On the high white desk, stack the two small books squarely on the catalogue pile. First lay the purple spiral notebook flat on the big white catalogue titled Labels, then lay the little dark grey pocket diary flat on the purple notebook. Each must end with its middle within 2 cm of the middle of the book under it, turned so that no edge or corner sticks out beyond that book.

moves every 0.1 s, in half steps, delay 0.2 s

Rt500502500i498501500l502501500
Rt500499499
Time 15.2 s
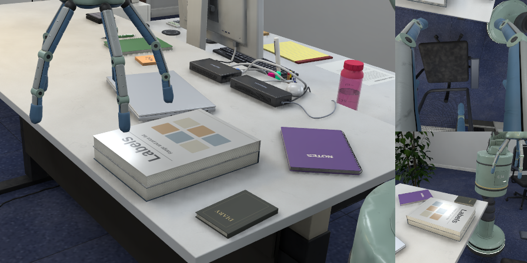C524 R465566429500600500489500401182t500401692i594469692m559581692r441581692l406469692e506469403

Rt500520506
Rt500521507
Rt500521506
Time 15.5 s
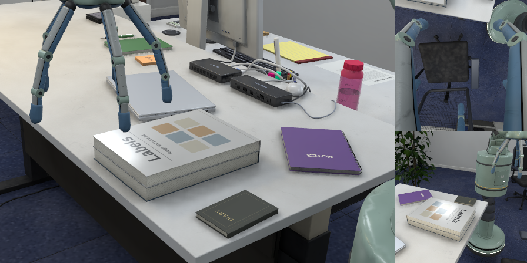C524 R465566429500600500489500401182t500406693i593470692m559581692r441581692l407470692e506469403

Rt500522504
Rt500522503
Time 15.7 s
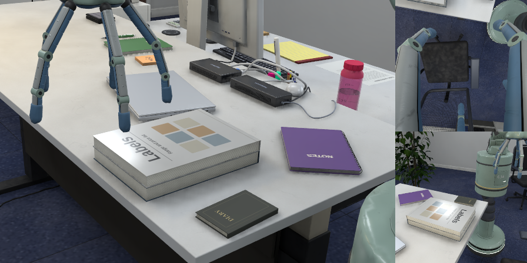C524 R465566429500600500489500401172t500423698i593470692m559581692r441581692l407470692e506469403

Rt500522502
Rt500522501
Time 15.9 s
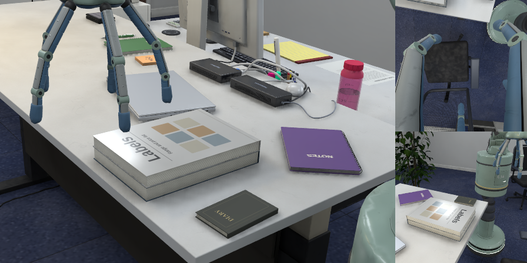C524 R465566429500600500489500401161t500439701i593470692m559581692r441581692l407470692e506469403

Rt500522500
Rt500522498
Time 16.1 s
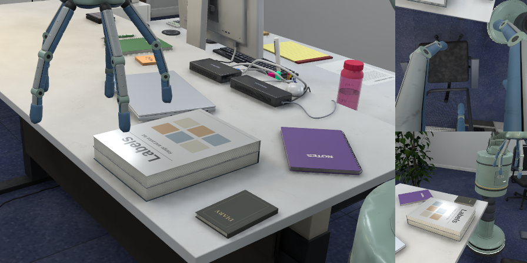C524 R465566429500600500489500401152t500454702i593470692m559581692r441581692l407470692e506469403

Rt500522497
Rt500521496
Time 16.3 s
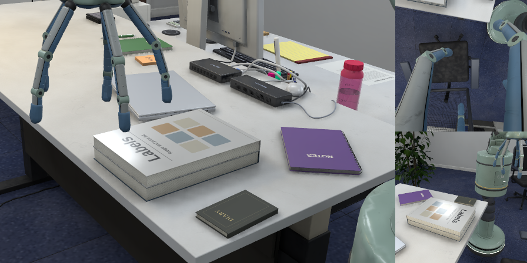C524 R465566429500600500489500401141t500469701i593470692m559581692r441581692l407470692e506469403

R500500500t500521495
R511506509502510500500t500515495
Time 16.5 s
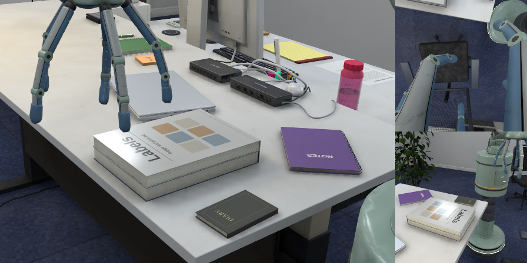C524 R465566429500600500489500401131t500484699i593470692m559581692r441581692l407470692e506469403

R527518523506526501500t500510496
R544526538508544503500t500507496
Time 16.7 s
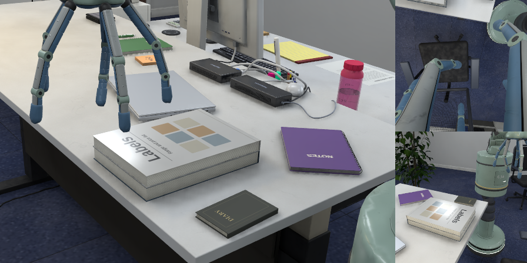C524 R466567430500600501486501401123t500497695i593470692m559581692r441581692l407470692e506469403

R555532547510554503500t500506496
R562538552510558503500t500506496
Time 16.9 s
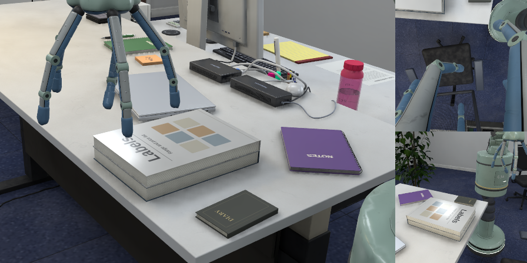C524 R470569434499600504471504404122t500502692i593470692m559581692r441581692l407470692e509468404

R562538556511560505500t500505495
R564536558513562506500t500505495
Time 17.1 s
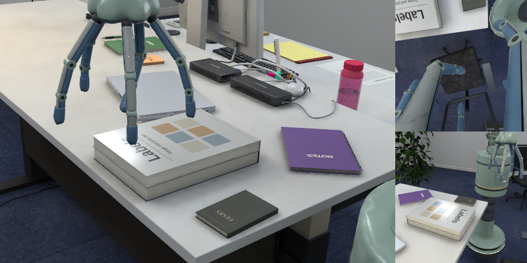C524 R477574440499600508451507413125t500506689i593470692m559581692r441581692l407470692e512469405

R565534560513560508500t500505495
R565534560514560510500t500506495
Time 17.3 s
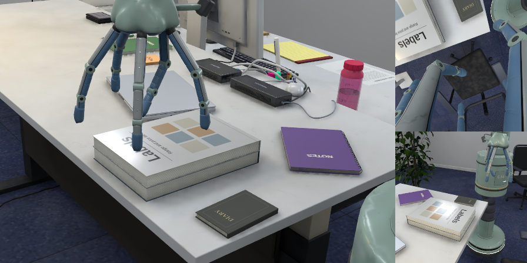C524 R484578446499599512432508427127t500510686i593470692m559581692r441581692l407470692e515470407

R569534561512560511500t500506495
R571536559512560511500t500505495
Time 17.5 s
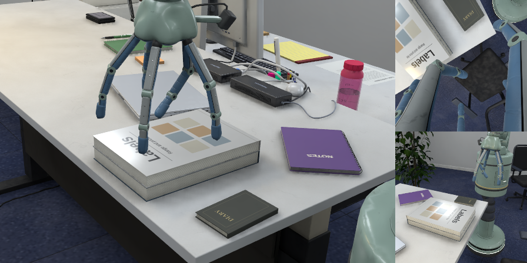C524 R490581453498599517417508445130t500513682i593470692m559581692r441581692l407470692e519471409

R569534561512558513500t500504495
R571534561512558515500
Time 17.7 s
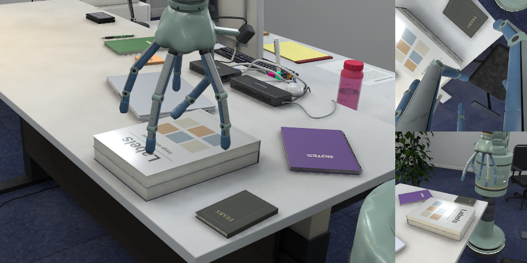C524 R498585460499598521406506465132t500517679i593470692m559581692r441581692l407470692e522473412

R573534563512558515500
R575532562512558516500
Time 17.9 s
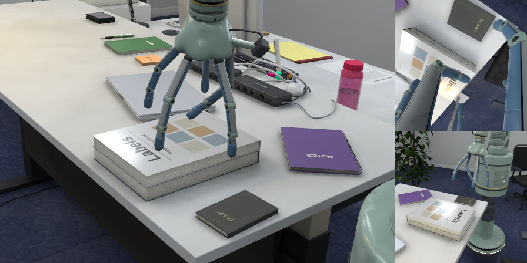C524 R506589467498597525401502487134t500519676i593470692m559581692r441581692l407470692e525475415

R577532562513558518500
R579532560513558518500
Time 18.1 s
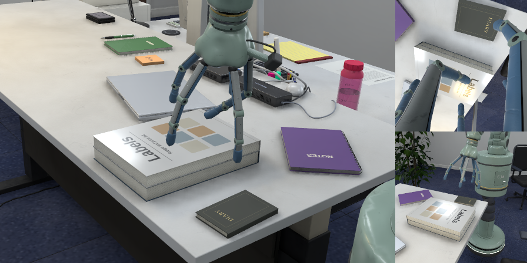C524 R514592474498596529400495509134t500520676i593470692m559581692r441581692l407470692e529477419

R579532562513556520500
R579530562513556522500
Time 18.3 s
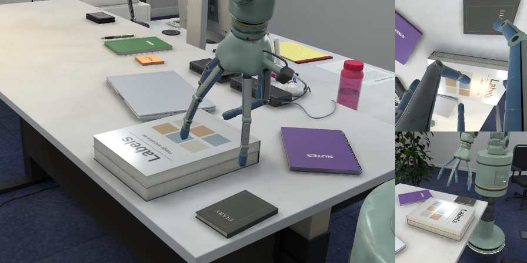C524 R523596481498594533405488530134t500520676i593470692m559581692r441581692l407470692e533480423

R583530559513556522500
R582532557513556524500
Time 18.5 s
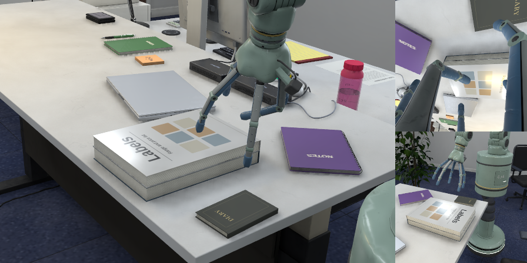C524 R534599490498592539418476552134t500520676i593470692m559581692r441581692l407470692e539483428

R584534555512556527500
R586532553512554527500
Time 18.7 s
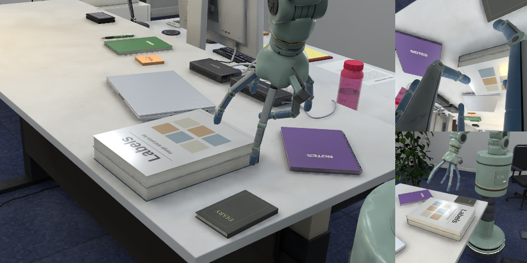C524 R540602495498591542429468563134t500520676i593470692m559581692r441581692l407470692e545487433

R584530555514554528500
R584534551512550529500
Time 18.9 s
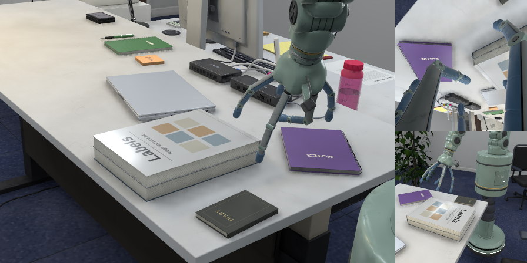C524 R550605501498589546448459575134t500520676i593470692m559581692r441581692l407470692e553490438

R581532548512548527500
R568526539509540525500
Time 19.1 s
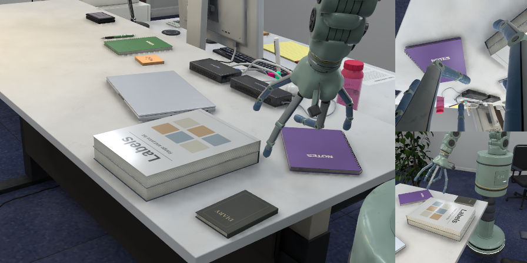C524 R559609507497586550468452581134t500520676i593470692m559581692r441581692l407470692e563494442

R553522531509532521500
R537516519506520513500
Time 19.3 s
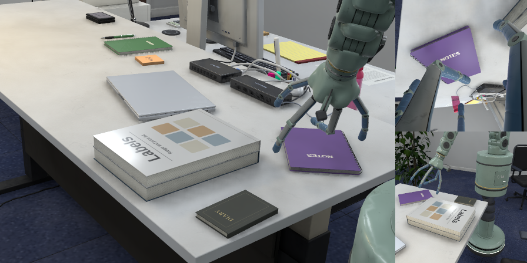C524 R568612512497584554489446583134t500520676i593470692m559581692r441581692l407470692e571498445

R515506508
R502498502502502500500
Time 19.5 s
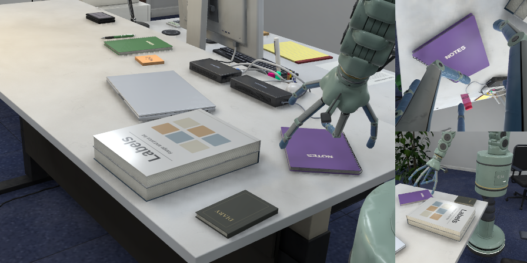C524 R571613514497583555496445583134t500520676i593470692m559581692r441581692l407470692e577501446

hold
hold
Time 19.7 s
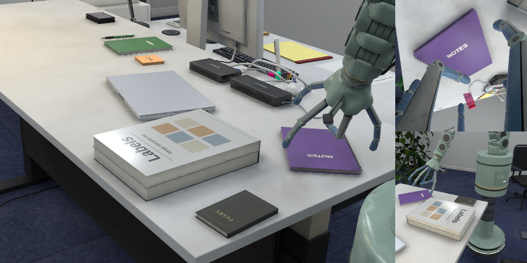C524 R571613514497583556497444583134t500520676i593470692m559581692r441581692l407470692e578501446

R500504516
R499510538
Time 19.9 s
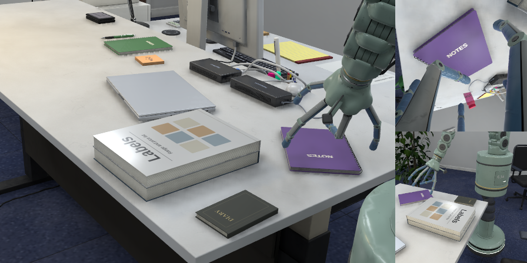C524 R571613514498583556497444583134t500520676i593470692m559581692r441581692l407470692e577501446

R498516557
R497522565
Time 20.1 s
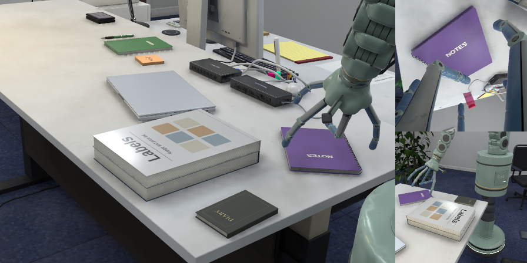C524 R571614518498583556497444583134t500520676i593470692m559581692r441581692l407470692e576503448

R499526567502500500500
R499532555
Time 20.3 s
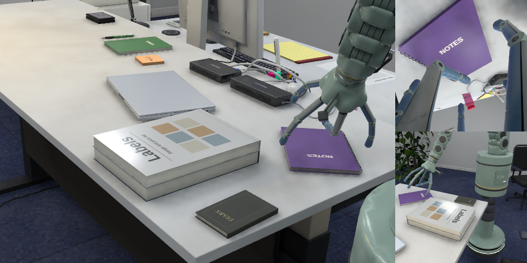C524 R571616525498583555497445583134t500520676i593470692m559581692r441581692l407470692e574507453

R500532532
R500528514
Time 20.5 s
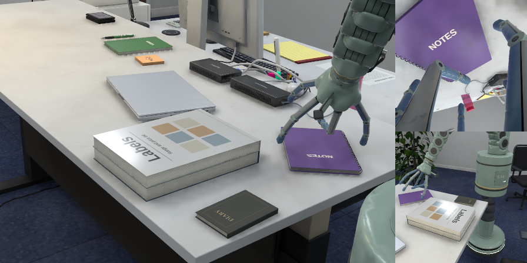C524 R571620531498583555496445583134t500520676i593470692m559581692r441581692l407470692e573512456

R500524500
R498510500
